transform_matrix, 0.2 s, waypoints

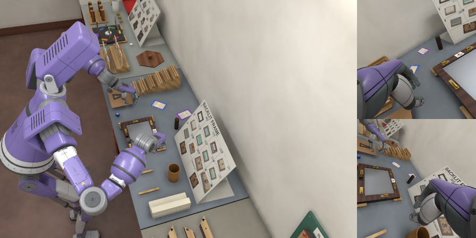R 460 -217 183, 7 7 -100, 70 71 9, 5, tips 15 32 125, 16 61 125, 6 43 74, -10 40 66. L 431 219 81, 5 -12 -99, -100 2 -6, 26, tips 15 -26 124, 21 -67 125, 4 -68 125, -13 -68 121. Base. Camera 218 -1109 1388, 24 64 -73, 95 -31 4
right matrix: -0.709 0.702 0.065 0.460 0.705 0.706 0.067 -0.217 0.001 0.094 -0.996 0.183; gripper: 0.005; thumb: 0.015 0.032 0.125; index: 0.016 0.061 0.125; middle: 0.006 0.043 0.074; ring: -0.010 0.040 0.066
left matrix: -0.027 -0.998 0.055 0.431 -0.992 0.021 -0.122 0.219 0.121 -0.057 -0.991 0.081; gripper: 0.026; thumb: 0.015 -0.026 0.124; index: 0.021 -0.067 0.125; middle: 0.004 -0.068 0.125; ring: -0.013 -0.068 0.121
base: 0.000 0.000 0.000

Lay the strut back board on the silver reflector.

right matrix: -0.709 0.702 0.065 0.460 0.705 0.706 0.067 -0.216 0.001 0.093 -0.996 0.183; gripper: 0.004; thumb: 0.015 0.032 0.124
left matrix: -0.014 -1.000 0.003 0.420 -0.997 0.013 -0.078 0.271 0.078 -0.004 -0.997 0.080; gripper: 0.027
